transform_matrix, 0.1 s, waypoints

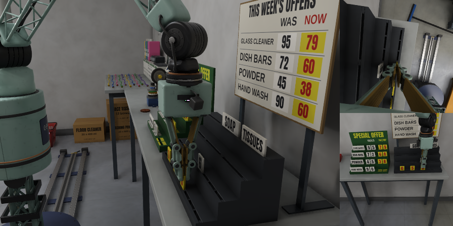R 610 -644 901, 0 0 -100, -100 1 0, 4. Camera 430 -1290 1245, 21 94 -26, 98 -22 0
matrix: -0.011 -1.000 -0.002 0.610 -1.000 0.011 -0.003 -0.644 0.003 0.002 -1.000 0.901; gripper: 0.004

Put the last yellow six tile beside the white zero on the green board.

matrix: -0.009 -1.000 0.003 0.610 -1.000 0.009 -0.005 -0.644 0.005 -0.003 -1.000 0.923; gripper: 0.000
